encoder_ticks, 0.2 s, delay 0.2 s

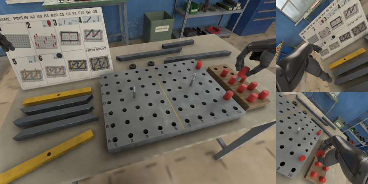R joints 123 76 -99 102 94 -67 7, 504 -377 151, 0 0 -100, 94 33 0, 16, tips 15 31 124, 23 63 125, 5 61 124, -10 42 56, -22 42 51. L joints 139 74 -100 110 82 -91 50, 458 388 233, 0 0 -100, -96 -29 0, 96, tips 15 12 123, 23 -106 124, 6 -106 125, -10 -41 66, -22 -39 60. Torso joints 207. Base. Head 0 41. Camera 140 0 441, 67 0 -74, 0 -100 0
3448,2913,918,3204,3123,1284,2129,16,15,31,124,23,63,125,5,61,124,-10,42,56,-22,42,51,3624,2890,912,3301,2977,1009,2618,96,15,12,123,23,-106,124,6,-106,125,-10,-41,66,-22,-39,60,207,0,0,2048,2048,2510

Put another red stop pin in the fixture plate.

3437,2988,943,3336,3221,1275,1986,2,16,49,118,22,54,122,6,53,121,-10,42,57,-21,41,51,3623,2890,912,3302,2976,1010,2618,96,15,12,123,23,-106,124,5,-106,125,-10,-41,66,-21,-39,60,207,0,0,2048,2049,2510
